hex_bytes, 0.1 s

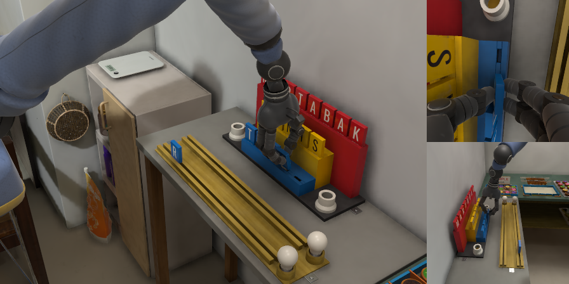R 178 742 1094, 16 98 10, -83 19 -52, 7, tips 0 -14 176, 15 15 178, -15 16 178. Camera 841, 0 54 84, 100 0 0

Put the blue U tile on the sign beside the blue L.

7FA7EF80C8557FF7FFFFF800800800800800800800800800
